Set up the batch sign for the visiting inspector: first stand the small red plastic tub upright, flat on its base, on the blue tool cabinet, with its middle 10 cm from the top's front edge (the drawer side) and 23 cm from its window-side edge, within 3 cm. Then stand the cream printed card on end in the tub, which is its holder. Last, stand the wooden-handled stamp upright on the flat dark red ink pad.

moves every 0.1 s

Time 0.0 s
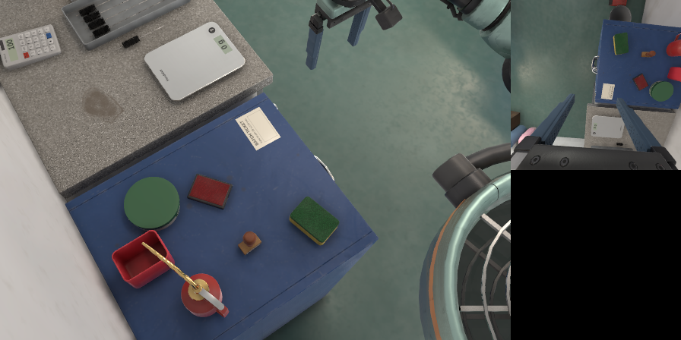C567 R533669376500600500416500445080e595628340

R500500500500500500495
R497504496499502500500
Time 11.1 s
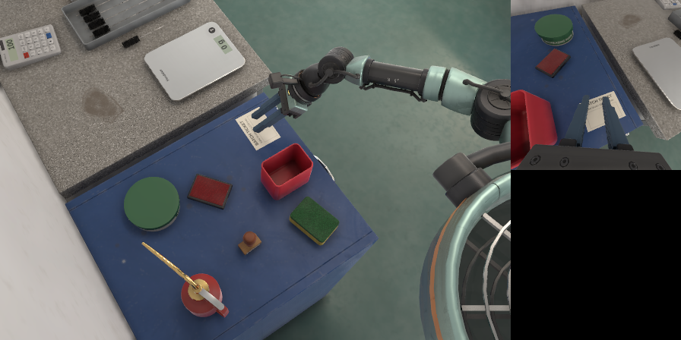C567 R499742382438578494492501600025e602671349

R490531511502506499500
R497521504
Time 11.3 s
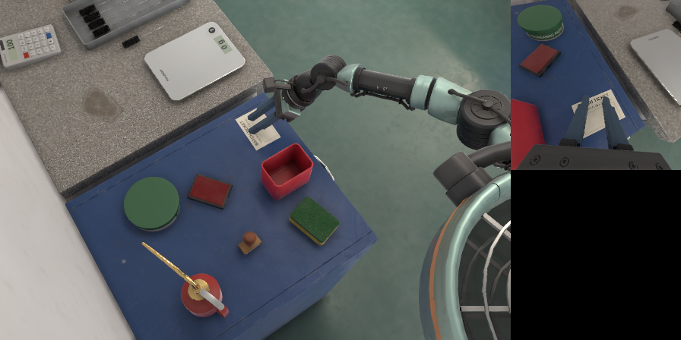C567 R497748384438579497495500600025e597675346

hold
R500502500
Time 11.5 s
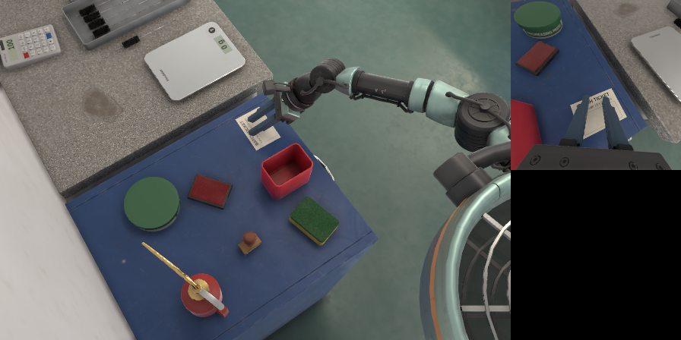C567 R497749384438579497495500600025e597677346

hold
hold
R500504500
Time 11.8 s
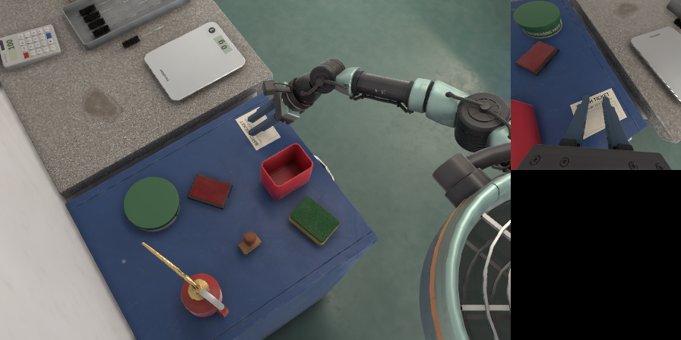C567 R497749384438579497495500600025e597677346

R500507500
R499508500
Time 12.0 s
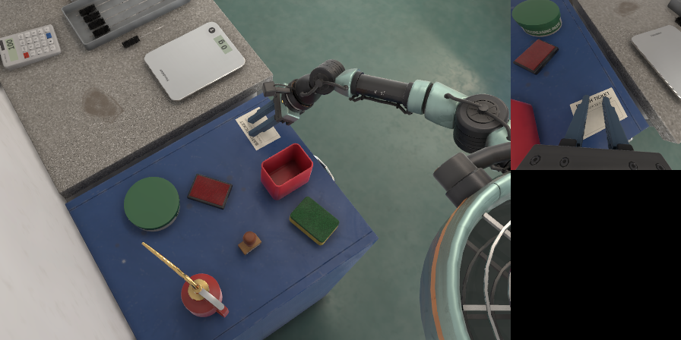C567 R497751384438579497495500600025e596678345

R499508500
R500507499
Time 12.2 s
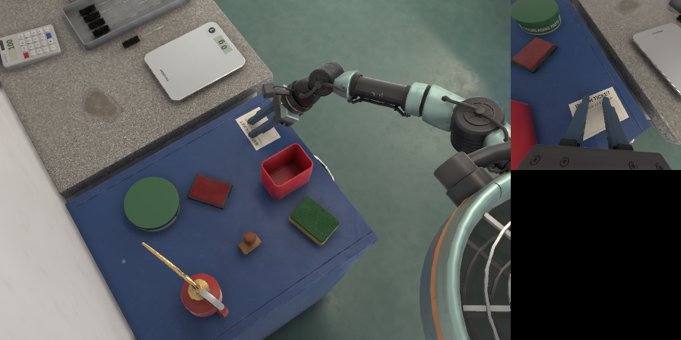C567 R497753384438579497495500600025e595679345

R500505500
R501504501
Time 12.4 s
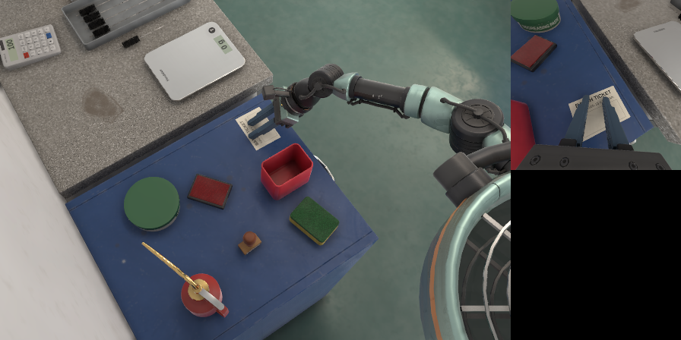C567 R497753384438579497495500600025e595680344

R502504501
R508504505
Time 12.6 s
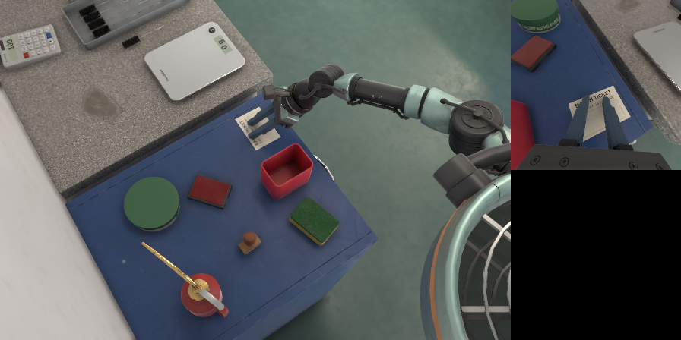C567 R497754384438578497495500600025e595680344

R515504510
R520505513
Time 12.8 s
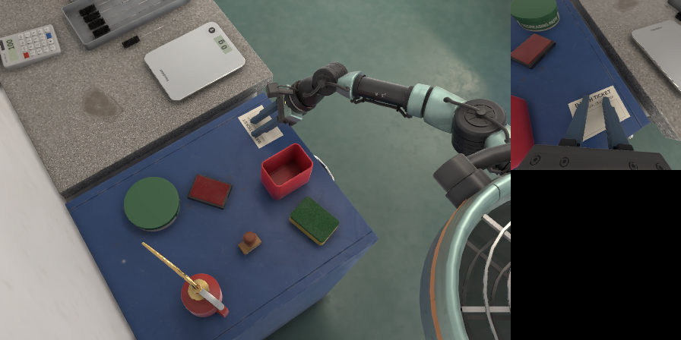C567 R500753386438578497495500600025e597680345

R521505513
R521505512
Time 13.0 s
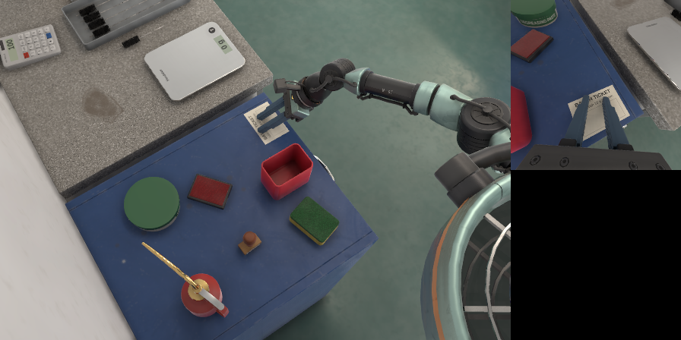C567 R504753389437578497495500600025e600680346

R520505512
R517505511
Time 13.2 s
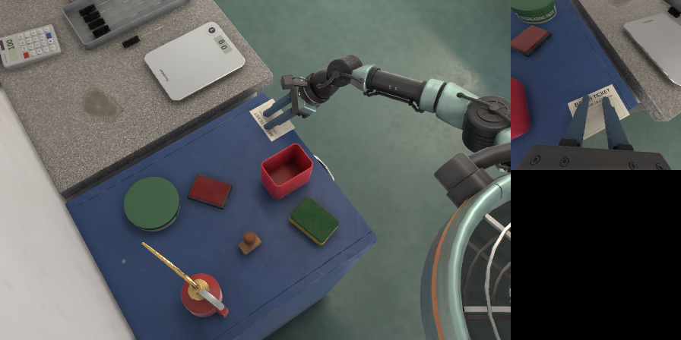C567 R508753391437578497495500600025e602680347

R514505509500500498500
R509505505
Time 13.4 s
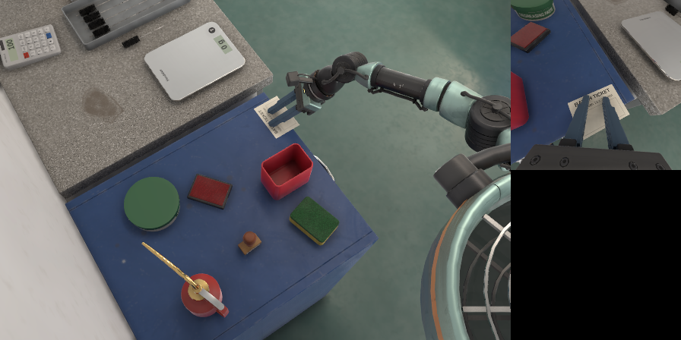C567 R510753393438578497495500600025e603681347

hold
hold
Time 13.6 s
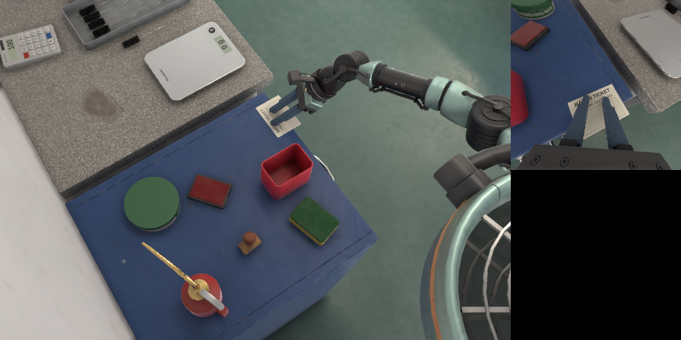C567 R511754393438578497495500600025e604681347

R503496501
R504488502501500499500
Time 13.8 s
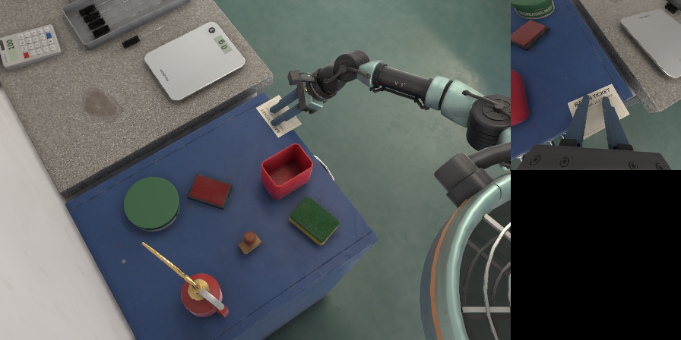C567 R512753393438579497495500600025e604680348

R506483502505498502500
R513484501510497504500
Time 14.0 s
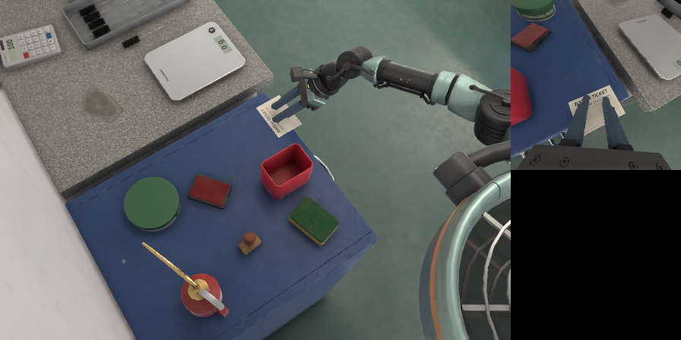C567 R513749394437578499494497600025e609678349

R517486500513496505500e540486509
R519489500514495506500e539488506
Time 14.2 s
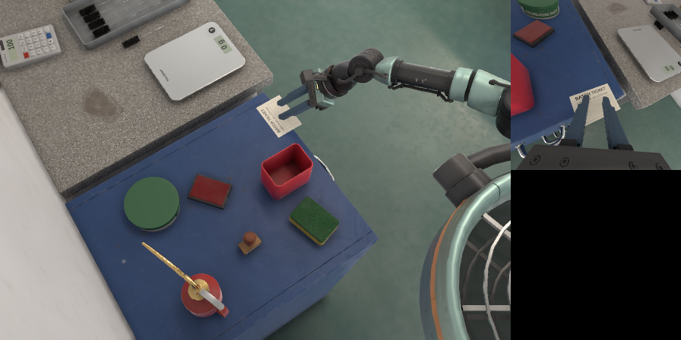C567 R516746394434575505491486599025e618674351

R520492500515495507500e539492502
R519493501515495507500e535497499
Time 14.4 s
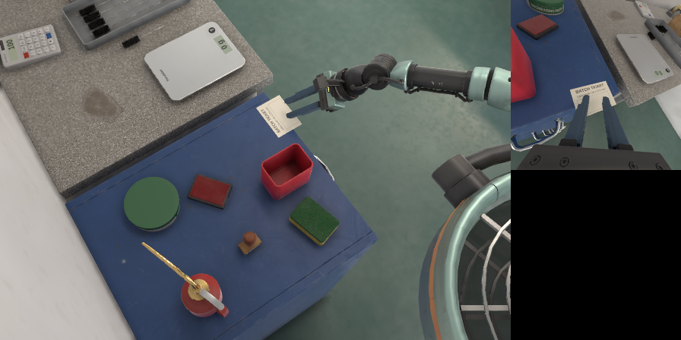C567 R521744394430571511489474596025e626672352

R518495501515495507500e531501497
R516499500515495506500e527504496
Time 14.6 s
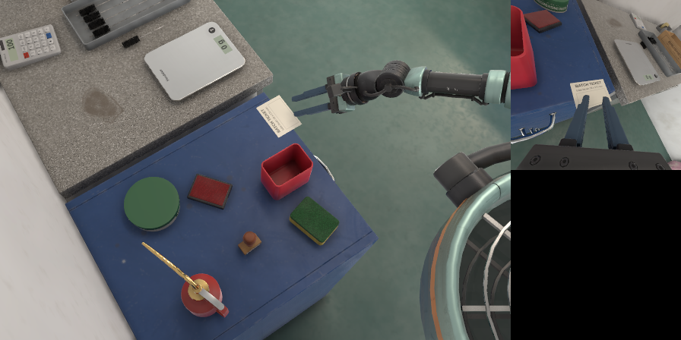C567 R525743394426566516487463592025e633672351

R513501500516496506500e522504496
R511503501516496506500e515500497
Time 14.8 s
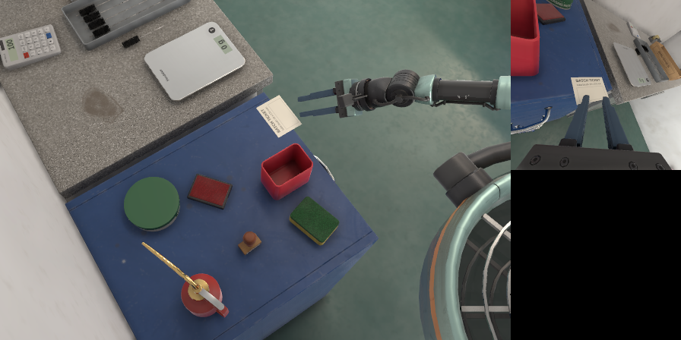C567 R528743394423560522486451586025e638673350

R510505501516496506500e502488501
R510507500516496505500e494481504
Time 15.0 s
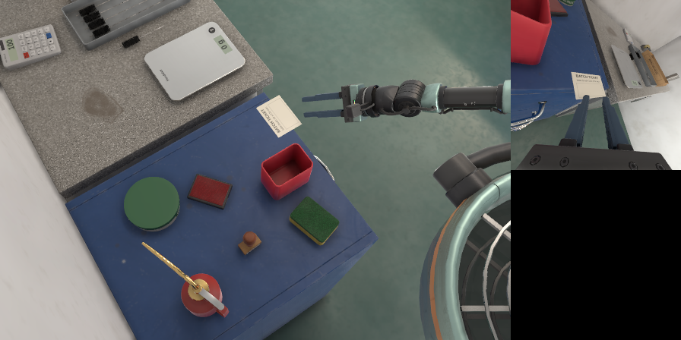C567 R530744395420553527486440579025e639671350

R509507500516496506500e498493501
R510508503516497506500e506514497
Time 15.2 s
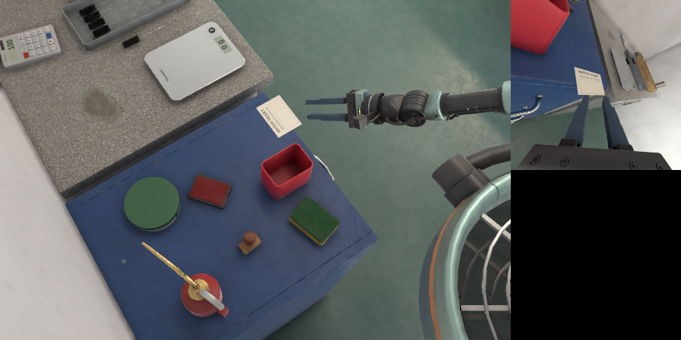C567 R532746394417546530486430570025e639669351

R509509502516497506500e514528492
R508509500516497505500e514533490
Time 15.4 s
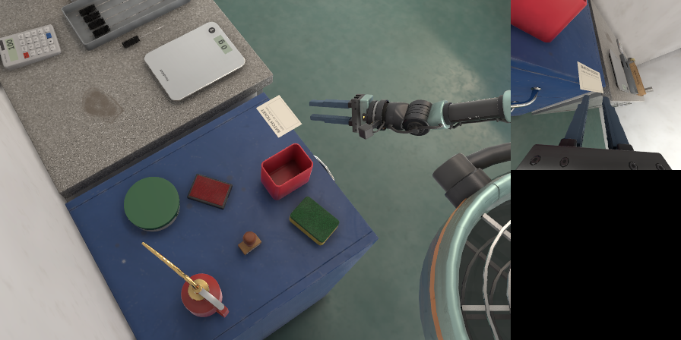C567 R535748395414539533488421561025e642675349

R505508499516497505500e510531489
R504508498516497506500
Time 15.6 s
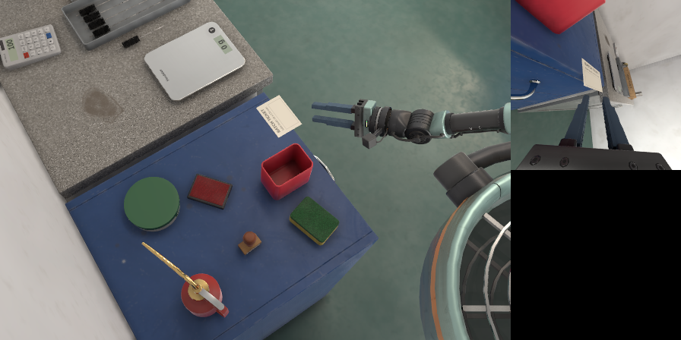C567 R536750395412531535490414550025e644681347

R502507496516497506500
R500506495516497505500
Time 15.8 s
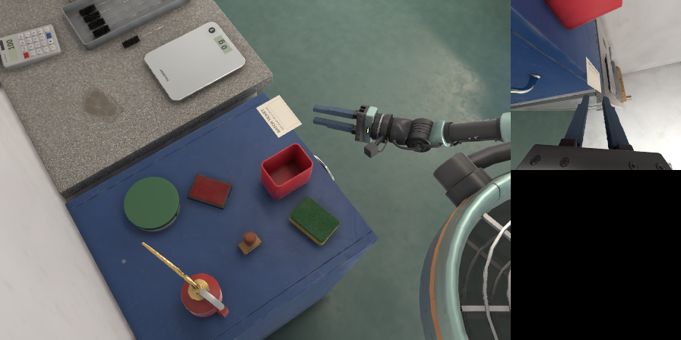C567 R536751394410522537493408539025e644686345

R498507493517497504500
R495507491517497504500
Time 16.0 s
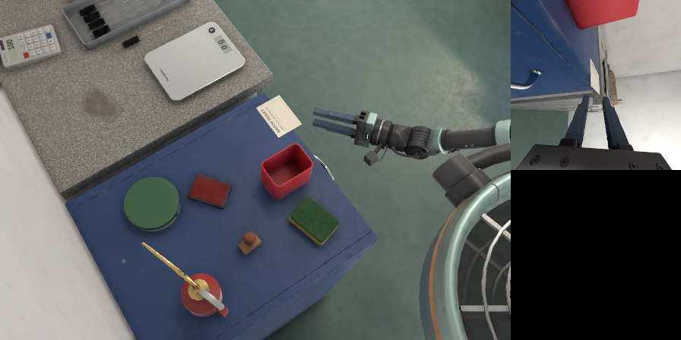C567 R536753392408515537495404526025e642691343

R492506489516498504500
R490505488515499503500
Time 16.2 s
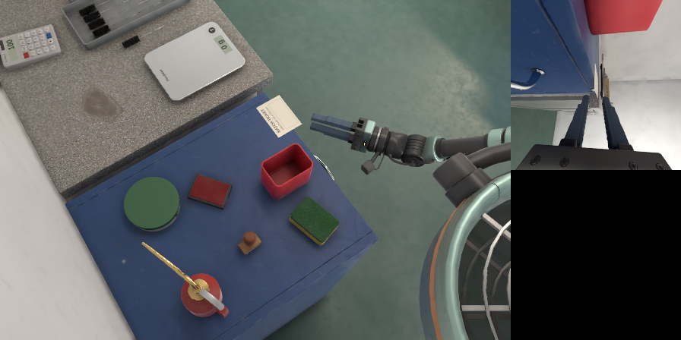C567 R534754390407507537498401514025e640696342

R491502490512499502500
R493501493508499502500
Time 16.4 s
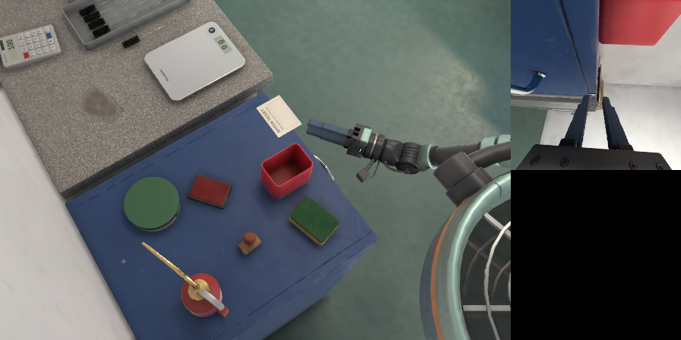C567 R532755388407502536499400504025e638699340

R497501496504499501500
R499501499501500500500
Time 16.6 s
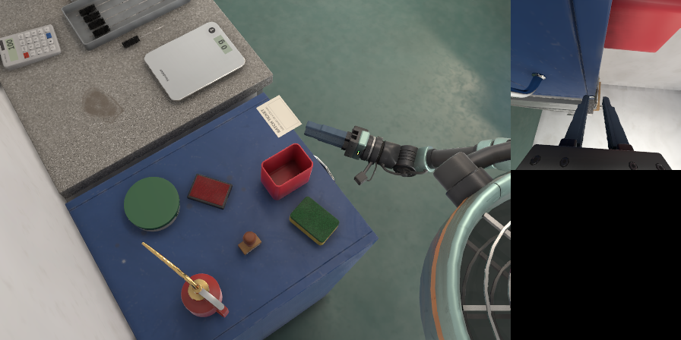C567 R531755387407500536500400500025e637700339

R500500500
hold
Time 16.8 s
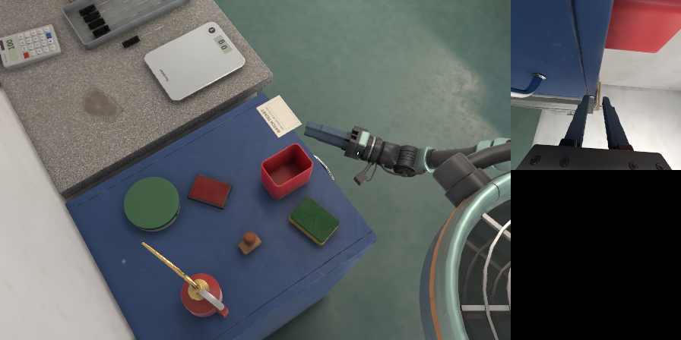C567 R531755387407500536500400500025e637701339

R499500500
R493500503
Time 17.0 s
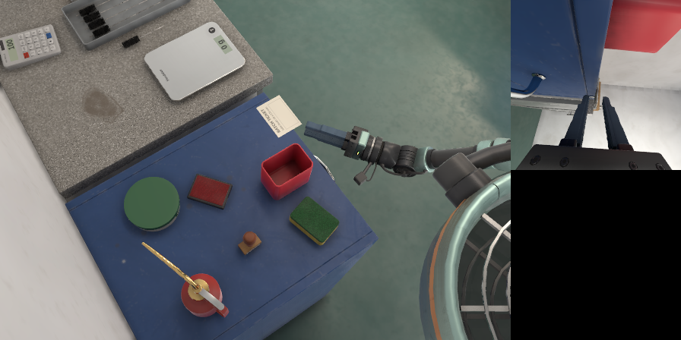C567 R531755387407500536500400500025e637701339

R487500505500500500490
R485500505
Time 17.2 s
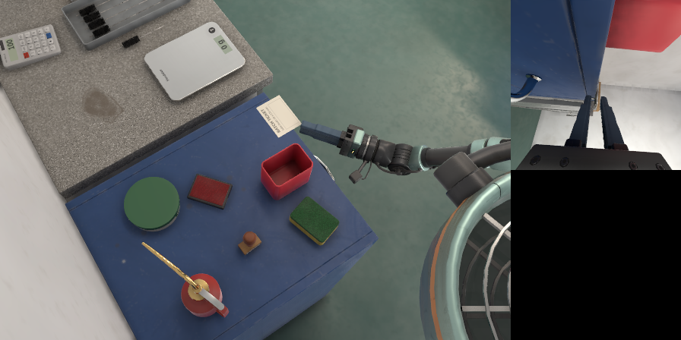C567 R528755388407500536500400500015e634701340

R487499505500500500495
R492500503
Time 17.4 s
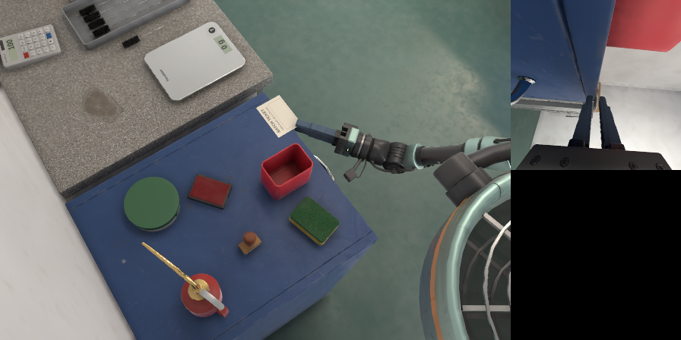C567 R525755389407500536500400500012e631701340

R496500502
R498500501
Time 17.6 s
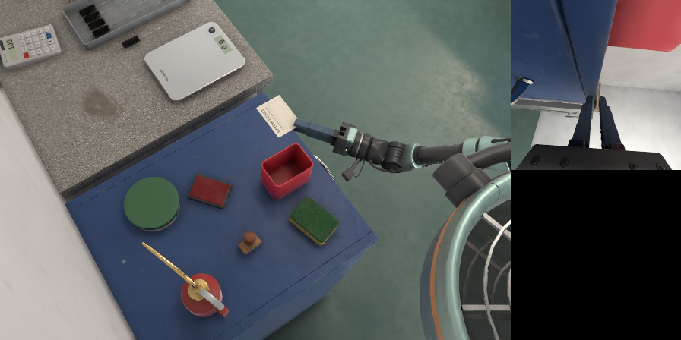C567 R524755389407500536500400500012e630701340

hold
R500500500
R500500500500500500488
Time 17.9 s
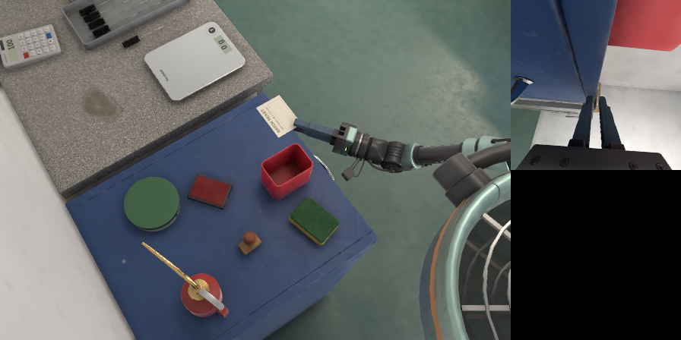C567 R524755389407500536500400500012e630701340

hold
hold
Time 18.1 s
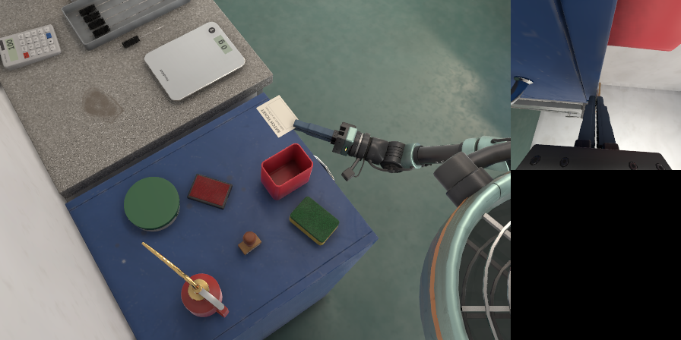C567 R524755389407500536500400500000e630701340

hold
R500499500
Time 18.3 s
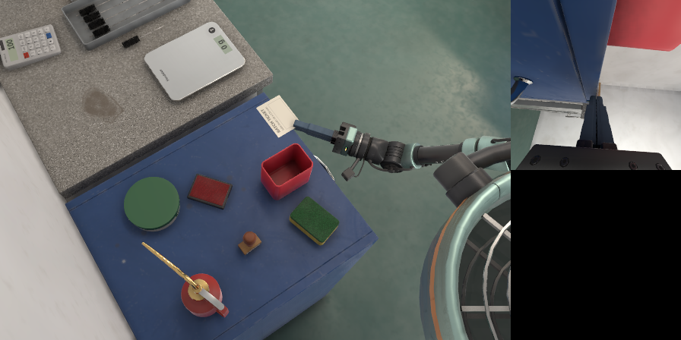C567 R524755389407500536500400500000e630701340

R500493500
R500486500
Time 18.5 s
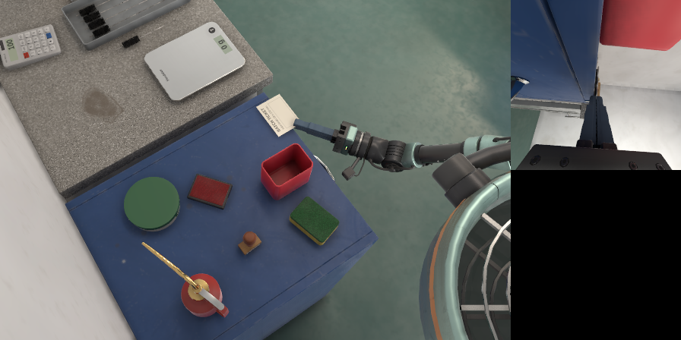C567 R524753389407500536500400500000e631701340

R497478498
R494473496
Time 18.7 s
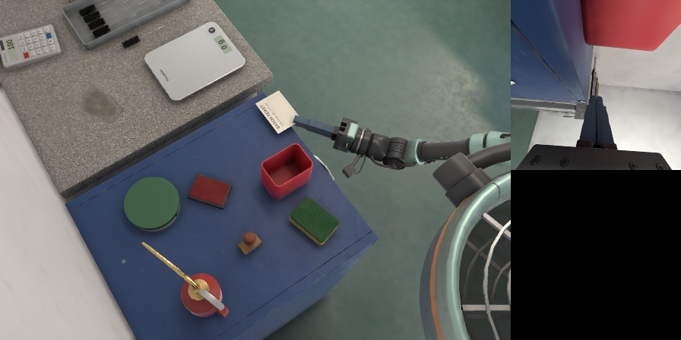C567 R523747389407500536500400500000e634699341

R493477496
R494485496
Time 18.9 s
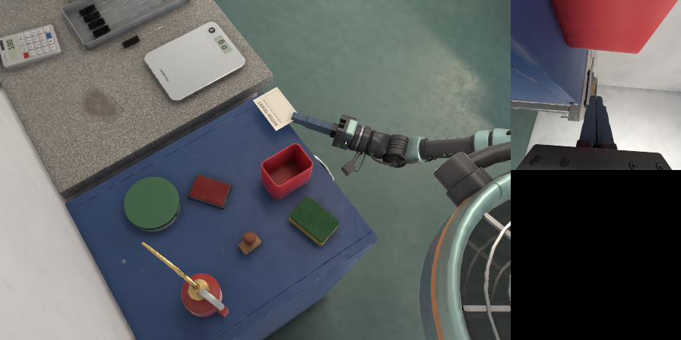C567 R522743388407500536500400500000e636697342

R497493497
R499498499
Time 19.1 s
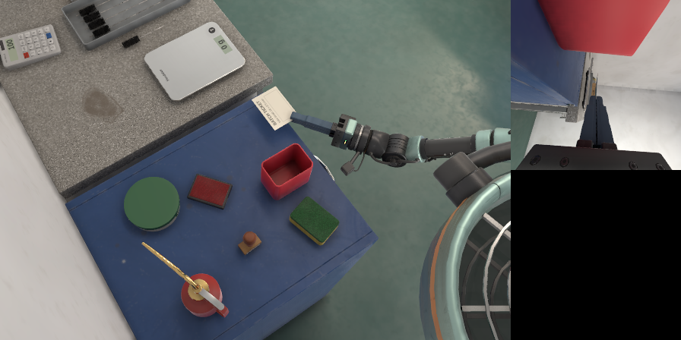C567 R521742387407500536500400500000e637696342

hold
hold
R505495502497500498500
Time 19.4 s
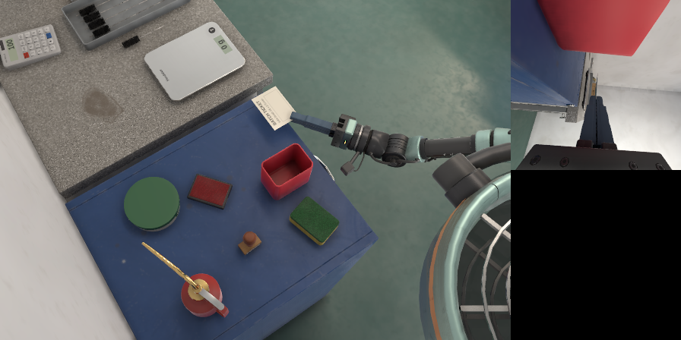C567 R521742387407501536500400501000e637696342

R511489504493500496500
R518483505489500493500
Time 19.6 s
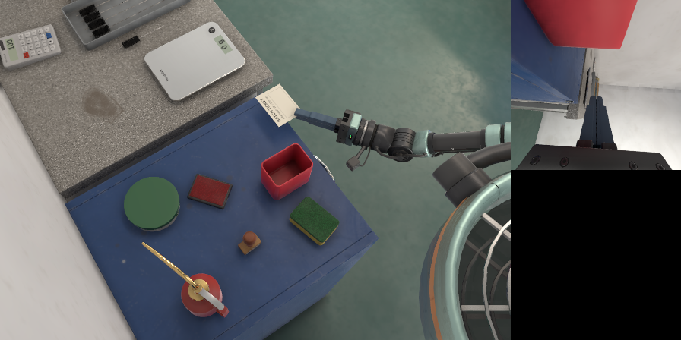C567 R525739388407507536496400508000e640693343

R522479506486500491500
R522476505485499491500
